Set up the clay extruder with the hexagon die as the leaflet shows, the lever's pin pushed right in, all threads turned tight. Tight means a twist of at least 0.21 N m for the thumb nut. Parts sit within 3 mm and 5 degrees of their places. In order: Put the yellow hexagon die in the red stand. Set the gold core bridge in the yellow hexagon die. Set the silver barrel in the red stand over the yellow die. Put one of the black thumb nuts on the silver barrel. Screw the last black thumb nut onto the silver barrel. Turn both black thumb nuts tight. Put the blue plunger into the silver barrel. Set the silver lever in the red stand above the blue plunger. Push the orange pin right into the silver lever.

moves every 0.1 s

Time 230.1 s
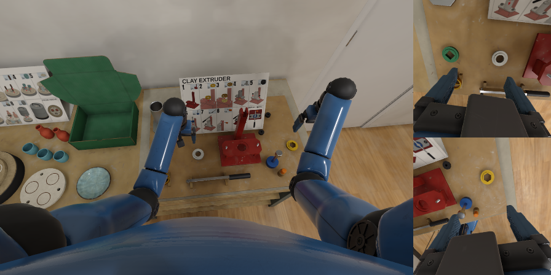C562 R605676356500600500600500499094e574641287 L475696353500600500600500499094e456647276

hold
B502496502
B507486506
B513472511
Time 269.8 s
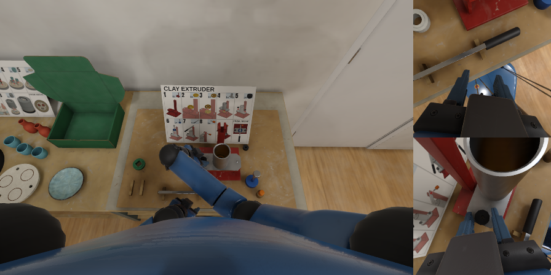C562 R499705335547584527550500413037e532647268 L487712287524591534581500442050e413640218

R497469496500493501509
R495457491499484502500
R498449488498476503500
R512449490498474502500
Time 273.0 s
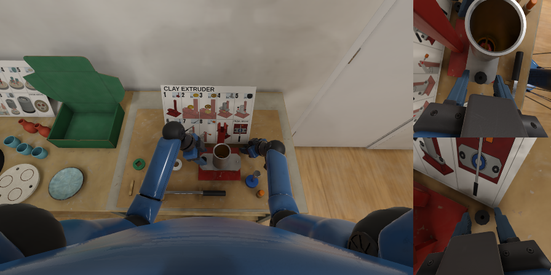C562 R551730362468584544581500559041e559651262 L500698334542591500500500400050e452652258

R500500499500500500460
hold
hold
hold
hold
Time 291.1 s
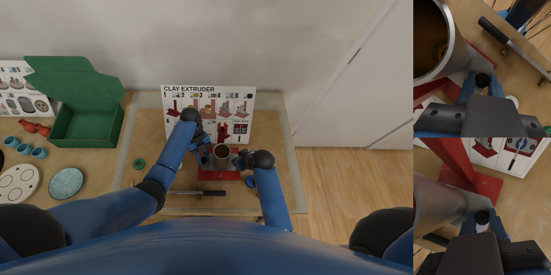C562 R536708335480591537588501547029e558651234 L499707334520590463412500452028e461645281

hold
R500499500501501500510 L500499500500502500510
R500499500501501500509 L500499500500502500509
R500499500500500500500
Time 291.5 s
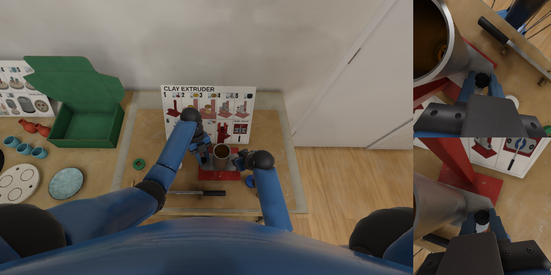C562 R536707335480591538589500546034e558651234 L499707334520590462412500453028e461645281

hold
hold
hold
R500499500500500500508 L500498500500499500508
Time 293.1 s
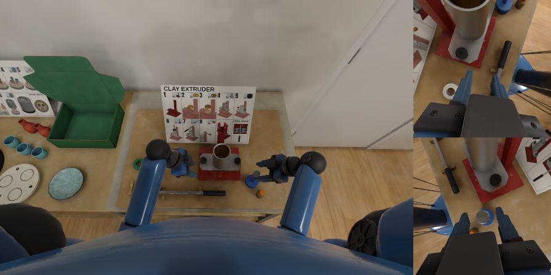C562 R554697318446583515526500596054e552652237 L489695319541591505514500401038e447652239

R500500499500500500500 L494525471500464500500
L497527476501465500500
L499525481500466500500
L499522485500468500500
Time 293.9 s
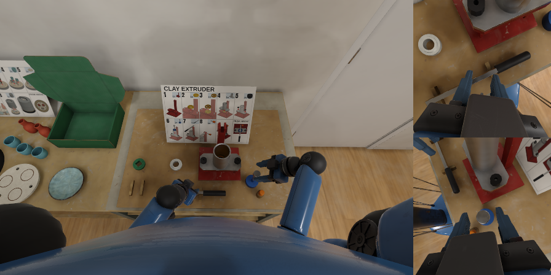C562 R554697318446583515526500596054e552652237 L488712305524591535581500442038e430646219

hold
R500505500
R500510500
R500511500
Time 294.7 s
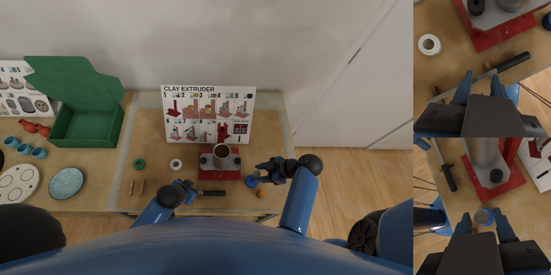C562 R554703318446583515526500596040e552652237 L487711305524591535581500442038e430646219

R500500500500500500460
R500500500500500500468
hold
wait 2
R500488500 L499501501500492500500
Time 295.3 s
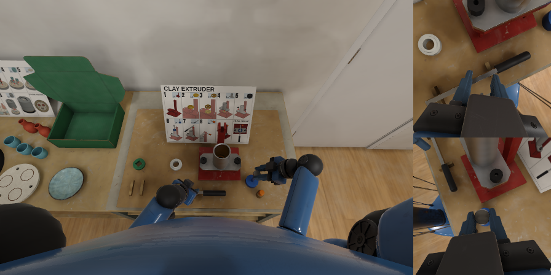C562 R554703318446583515526500596029e552652237 L488711305524591535581500442038e430646219

R500475500 L498503501499482499500
R499462503500502499500 L498504501499474499500
R498454506500505499500 L498505501499467500500
R496453511501509499500 L497505501499464500500
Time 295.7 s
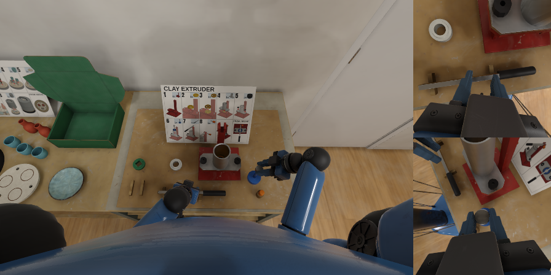C562 R554690319447584516529500596029e552652237 L487713305514591539595499469038e427647224

R495455516502513500500 L497505501499463499500
R495456518504515501500 L497505500499463499500
R495456518506516503500 L497505499499463499500
R492454515507514504500 L497505499499463500500
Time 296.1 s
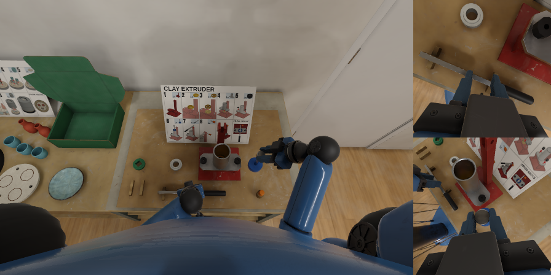C562 R551668326452582532550496586029e554652239 L485716305489592539595498531038e431649232

R488453513507511504500 L498505498499463500500
R479456512505507503500 L498504498499463499500
R470463511502504502500 L498503498499463499500
R461475509499499501500 L498502497499464499500
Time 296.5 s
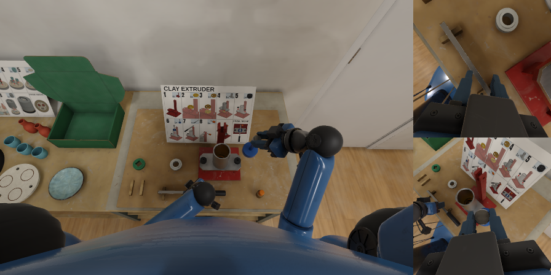C562 R544651331454578543560492579029e556652245 L484717305473592528569498572038e439652240

R455486507496496500500 L499502497499464500500
R454495506495494499500 L499504497499465500500
R457501504494493499500 L500505497499467499500
R467505502495494499500 L500507497499475499500
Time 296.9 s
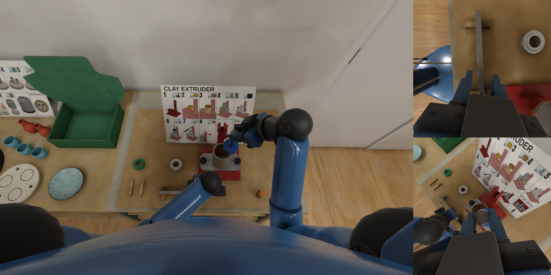C562 R523647334452581533554498584029e556652255 L484719303463593507517499599038e447652246

R479506501496496499500 L500507498499483500500
R491504500 L500504499500491500500
R498501499500499500500
hold
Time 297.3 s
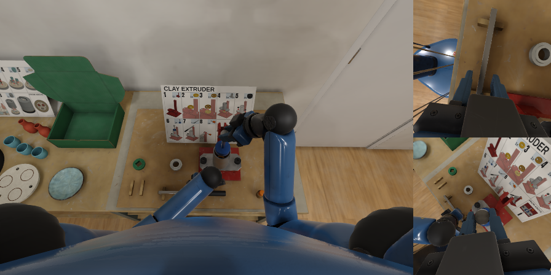C562 R517649335451583529551500586029e555652257 L484721303462593500500500600038e450652248

hold
R501505500 L492501500
R500511501 L486503501
R500514500 L490506501
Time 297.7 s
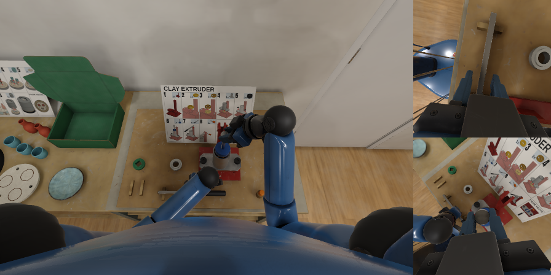C562 R517651335451583529551500586029e555652256 L481722303462593500500500600038e448652247

R500515499 L497508500500501500500
R500519499 L500509500
R501526499 L500508500500500500462
R500531499 L500505501
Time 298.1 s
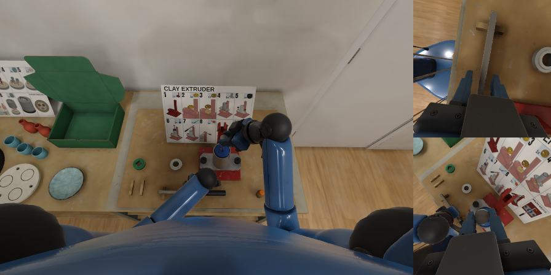C562 R517658335451582530551499586029e556652251 L480726304462593501501500600038e448652248

R500533500 L500503501
R500533500
R500532500
R500529500
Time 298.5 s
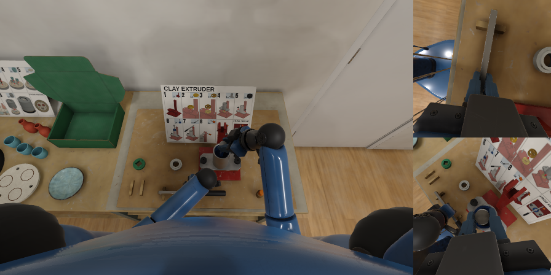C562 R517670335451582529551500586029e557652245 L480726304462593500501500600012e449652248

R500525499
R500517499
hold
hold
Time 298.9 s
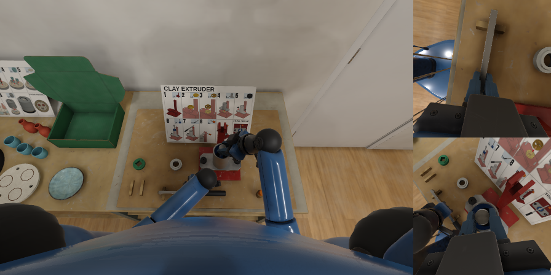C562 R517676335451582530551499586029e557652242 L480726304462593500501500600012e449652248

hold
R500499500500500500500
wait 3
R500500500500500500510
R500500500500500500509
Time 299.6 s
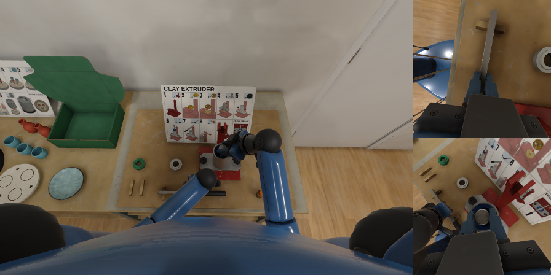C562 R517676335451582529551499586029e557652242 L480726304463593500501500600012e448652247

hold
hold
hold
hold
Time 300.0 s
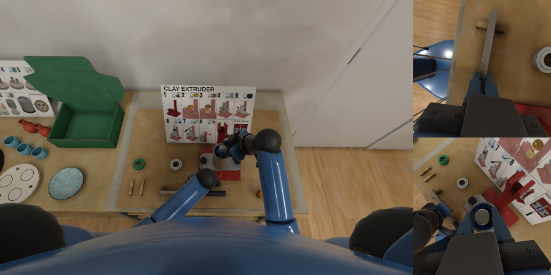C562 R517676335451582529551499586038e557652242 L480726303463593500501500600012e449652247

R500496500499500500508 L500496501500501500500
R501488499499501500500 L501486501500502500500
R508484493499505499500 L502476503499506499500
R523489481498514499500 L504471507498512499500
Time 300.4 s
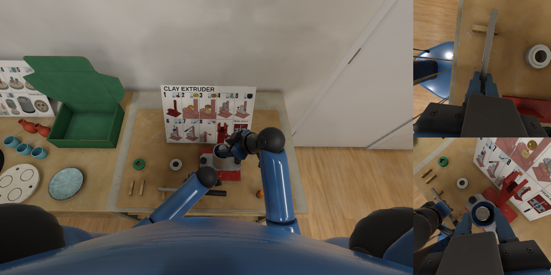C562 R520671332454583531556500583046e557652242 L481719304463593502508501600012e448652246

R536498470497522499500 L504472509498516500500
R542506466497526500500 L505473509499517500500
R541515466498528500500 L504473509499517499500
R536527470499528499500 L503473510500518499500
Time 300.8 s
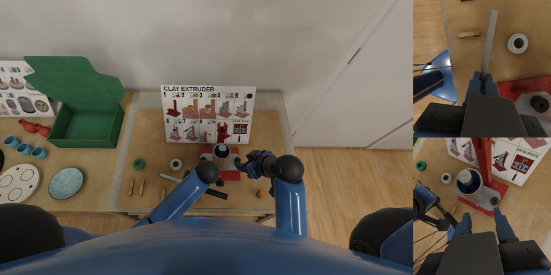C562 R537676319468584543584503555046e557648220 L482708309465593510534503594012e447652246

R531538475499527499497 L502473511501518500500
R528545481499527499500 L501472511501518500500
R527548484499527498500 L501472511502517499500
R528549485499528498500 L502472510504517499500
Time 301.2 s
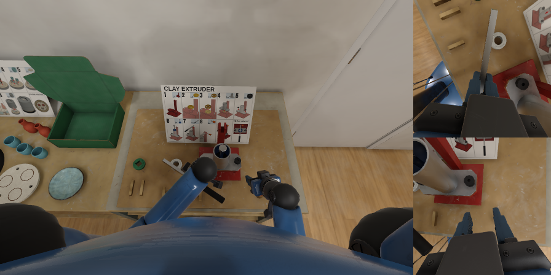C562 R550695310490586551599502517043e557640202 L483696314470593522559500581012e446652244

R529548486499529499500 L503471510505517500500
R528545486499527499500 L504471509505517500500
R524538488499523499500 L507471509505517499500
R516528491499516499500 L511472508504517499500
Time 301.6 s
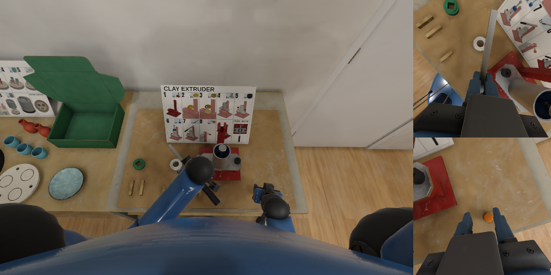C562 R560712305508586550598501482043e558639199 L485685318477591535576495565012e444652243

R509518495499510499500 L515474508503517500500
R504509498 L520475508501517500500
L525476508500517500500
L529478507499517501500
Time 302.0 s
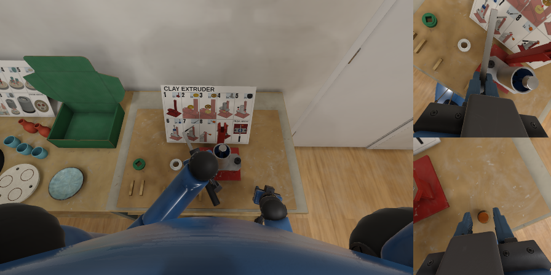C562 R563717304513587548596500474043e559639200 L495673321488590542592494539012e447652246

L531479507498518502500
L532481507497518502500
L533483507497517501500
L533486506496516502500
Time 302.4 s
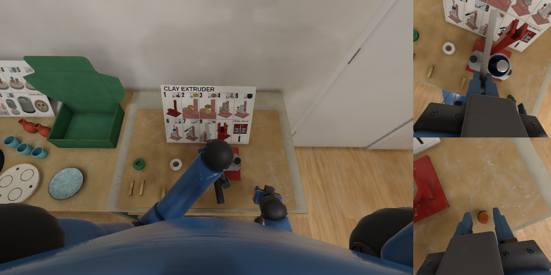C562 R563717304513587548597500474043e559640200 L509666325497591541599498513012e457652254

L530490505496514502500
L523496504497510501500
L515499502498507500500
L506500500
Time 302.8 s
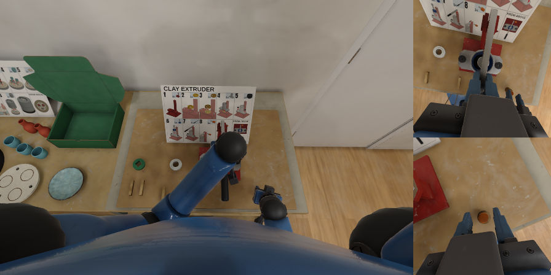C562 R562717304513587548597500474043e559640200 L517664326500593538600500500012e464650260

hold
hold
hold
R501506500 L499502499499500500500
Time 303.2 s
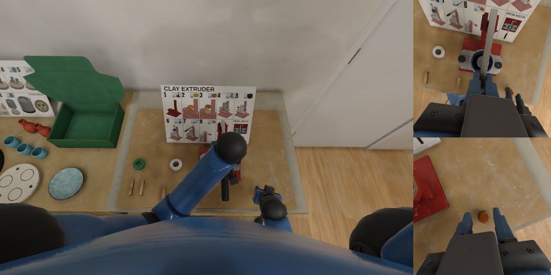C562 R563717304513587548597500474043e559640200 L518665326501593538600500499012e464650260

R501513500 L499506499498500500500
R500513500 L499509499
R500510500500500500460 L499510499
R500507500500500500460 L499510499499500500500
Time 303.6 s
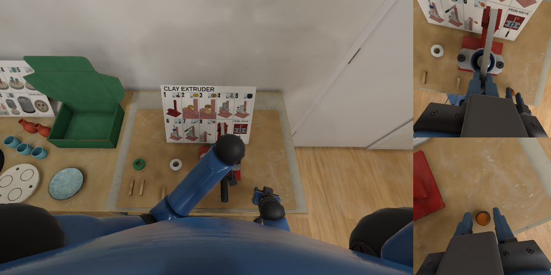C562 R563722304513587548597500474043e559641202 L517669326501593536600500499012e463651259

R500503500500501500460 L499509499
L500505500
hold
R500500500500499500473
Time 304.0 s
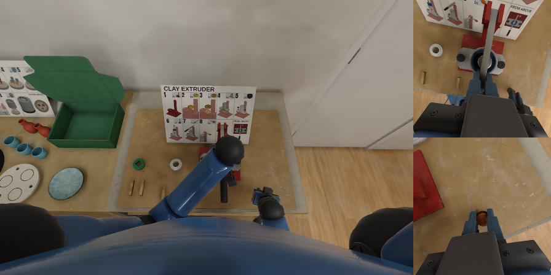C562 R563723304513587548596500473021e559641202 L517672326501593536600500499012e462651258

hold
hold
hold
R500487499
R499473501499501501500
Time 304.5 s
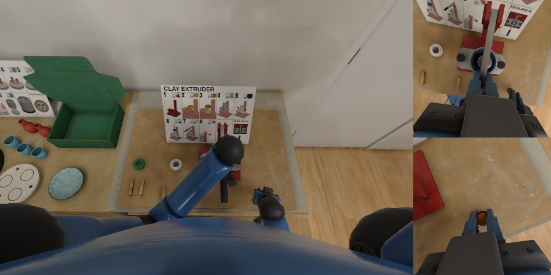C562 R563721304513587548597500474020e559640202 L517672326501593536600500499012e462651258

R498468509494506506500
R496469518489511513500
R493470527485515519500
R491472534482518523500
